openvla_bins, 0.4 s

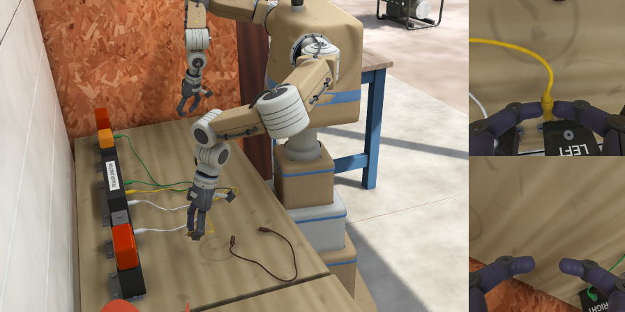R -177 -159 1812, -19 77 61, -54 44 -72, 24, tips 0 -20 130, 0 20 130. L -110 207 1245, -24 92 30, 29 36 -88, 7, tips 0 13 129, 0 -11 130. Base. Camera 1631, -6 -88 -48

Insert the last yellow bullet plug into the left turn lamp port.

128 128 128 128 128 128 49 128 128 128 128 128 128 118 136 118 128 128 128 0 128 128 128 128 128 128 128 128 128
